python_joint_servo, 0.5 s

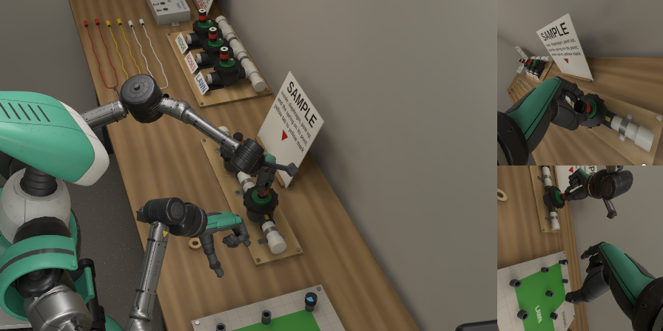R joints 117 76 -61 131 82 -87 5, 469 -250 247, 32 -38 -87, 77 64 0, 56, tips 15 -2 124, 15 95 125, 6 43 74, -10 40 66, -21 39 59. L joints 126 5 -101 67 77 -105 111, 627 27 137, -1 1 -100, -57 -82 0, 19, tips 16 -30 124, 25 -64 125, 5 -64 125, -10 -41 58, -22 -40 52. Torso joints 131. Base. Camera 230 -1069 1317, 22 69 -69, 96 -28 3
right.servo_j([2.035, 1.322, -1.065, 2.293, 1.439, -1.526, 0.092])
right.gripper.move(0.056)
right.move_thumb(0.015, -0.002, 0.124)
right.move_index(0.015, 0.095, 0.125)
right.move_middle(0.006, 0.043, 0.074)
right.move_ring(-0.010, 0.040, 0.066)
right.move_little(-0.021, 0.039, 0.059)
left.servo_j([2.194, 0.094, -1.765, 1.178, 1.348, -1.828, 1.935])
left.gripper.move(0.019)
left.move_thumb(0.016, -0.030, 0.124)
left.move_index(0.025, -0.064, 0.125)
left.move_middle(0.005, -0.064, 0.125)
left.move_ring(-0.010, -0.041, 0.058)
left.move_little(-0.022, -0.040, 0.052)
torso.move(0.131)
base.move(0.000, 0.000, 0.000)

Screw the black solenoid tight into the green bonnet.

right.gripper.move(0.057)
right.move_middle(0.006, 0.044, 0.073)
left.servo_j([2.145, 0.467, -1.651, 1.583, 1.260, -1.329, 1.134])
left.gripper.move(0.004)
left.move_thumb(0.018, -0.056, 0.114)
left.move_index(0.022, -0.052, 0.121)
left.move_middle(0.005, -0.051, 0.120)
left.move_ring(-0.010, -0.042, 0.056)
left.move_little(-0.022, -0.041, 0.051)
